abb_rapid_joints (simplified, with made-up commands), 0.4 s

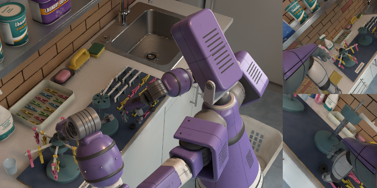R joints 51 45 -63 124 27 -78 56, 408 -97 64, 0 0 -100, 97 24 0, 44, tips 15 18 124, 24 77 126, 6 76 125, -10 40 66. L joints 88 82 -25 101 101 -106 1, 329 399 449, 0 0 -100, -92 39 0, 90, tips 15 6 124, 23 -99 125, 6 -99 125, -10 -40 66. Torso joints 533. Base. Camera -263 1072 1477, 35 -65 -68, -88 -48 1
T_ROB_R: MoveAbsJ [51.4,44.8,-63.3,124.0,27.5,-77.8,55.8], v10, fine, tool0;
T_ROB_R: g_MoveTo 43.7;
T_ROB_R: Set_thumb [14.9,17.6,124.5];
T_ROB_R: Set_index [23.6,76.5,125.5];
T_ROB_R: Set_middle [6.2,76.1,125.2];
T_ROB_R: Set_ring [-10.2,40.2,66.3];
T_ROB_L: MoveAbsJ [88.0,81.5,-25.4,101.3,101.2,-105.7,1.3], v10, fine, tool0;
T_ROB_L: g_MoveTo 90.1;
T_ROB_L: Set_thumb [15.2,5.7,124.0];
T_ROB_L: Set_index [23.5,-99.4,125.3];
T_ROB_L: Set_middle [6.2,-99.3,125.0];
T_ROB_L: Set_ring [-9.9,-40.5,66.0];
Set_torso [532.8];
Set_base [0.0,0.0,0.0];

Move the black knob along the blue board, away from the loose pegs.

T_ROB_R: MoveAbsJ [48.9,44.3,-64.5,121.4,24.4,-74.5,55.8], v60, fine, tool0;
T_ROB_R: g_MoveTo 43.6;
T_ROB_R: Set_thumb [14.9,17.3,124.5];
T_ROB_R: Set_index [23.6,75.7,125.6];
T_ROB_R: Set_middle [6.2,76.6,125.4];
T_ROB_R: Set_ring [-10.2,40.1,66.6];
T_ROB_L: g_MoveTo 90.2;
T_ROB_L: Set_thumb [15.2,5.6,124.0];
T_ROB_L: Set_index [23.5,-99.0,125.7];
T_ROB_L: Set_middle [6.1,-99.6,125.7];
T_ROB_L: Set_ring [-9.8,-40.6,66.3];
Set_base [0.0,-0.1,0.0];
